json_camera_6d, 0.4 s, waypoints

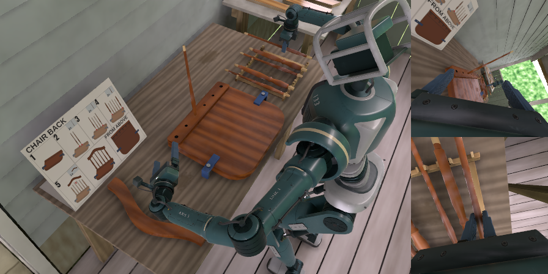R 402 -446 1835, -3 62 79, 53 -66 54, 14. L -136 63 1240, -2 -72 69, 57 -57 -59, 110. Base. Camera 1951, 1 -63 -78
{"right": {"position": [0.402, -0.446, 1.835], "rotation": [-0.848, -0.432, 0.307, 0.529, -0.657, 0.537], "gripper": 0.014}, "left": {"position": [-0.136, 0.063, 1.240], "rotation": [-0.819, -0.384, -0.426, 0.573, -0.572, -0.587], "gripper": 0.110}, "base": [0.000, 0.000, 0.000]}

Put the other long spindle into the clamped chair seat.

{"right": {"position": [0.317, -0.420, 1.716], "rotation": [-0.763, -0.641, -0.085, 0.484, -0.653, 0.583], "gripper": 0.000}, "left": {"position": [-0.136, 0.063, 1.239], "rotation": [-0.819, -0.384, -0.426, 0.574, -0.572, -0.587], "gripper": 0.110}, "base": [0.000, 0.000, 0.000]}
